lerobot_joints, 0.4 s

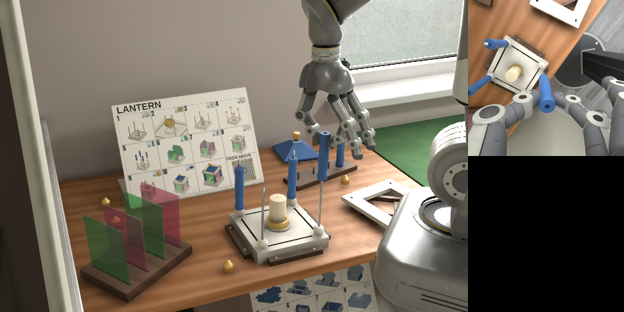R joints -6 -3 -35 128 -22 70 146, 361 -173 283, -6 3 -100, -98 20 7, 15, tips 0 -20 175, 30 94 177, 0 18 178, -30 94 176. Torso joints 776. Base. Camera 22 922 793, 41 -80 -44, -89 -45 -1
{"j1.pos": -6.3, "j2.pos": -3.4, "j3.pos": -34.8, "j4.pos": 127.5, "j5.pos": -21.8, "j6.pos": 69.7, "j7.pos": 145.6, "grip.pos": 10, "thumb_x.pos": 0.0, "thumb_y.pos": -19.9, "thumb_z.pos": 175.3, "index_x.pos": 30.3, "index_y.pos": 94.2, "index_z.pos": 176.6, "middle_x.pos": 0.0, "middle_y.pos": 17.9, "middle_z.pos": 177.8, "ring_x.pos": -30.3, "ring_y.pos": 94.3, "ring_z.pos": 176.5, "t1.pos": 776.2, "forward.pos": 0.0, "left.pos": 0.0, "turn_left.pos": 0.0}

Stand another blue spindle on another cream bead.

{"j1.pos": -6.1, "j2.pos": -2.1, "j3.pos": -35.0, "j4.pos": 128.5, "j5.pos": -20.3, "j6.pos": 67.2, "j7.pos": 145.6, "grip.pos": 0, "thumb_x.pos": 0.0, "thumb_y.pos": -1.4, "thumb_z.pos": 167.8, "index_x.pos": 30.3, "index_y.pos": 94.1, "index_z.pos": 176.6, "middle_x.pos": 0.0, "middle_y.pos": -10.4, "middle_z.pos": 164.2, "ring_x.pos": -30.3, "ring_y.pos": 94.2, "ring_z.pos": 176.6, "t1.pos": 776.2, "forward.pos": 0.0, "left.pos": 0.0, "turn_left.pos": 0.0}
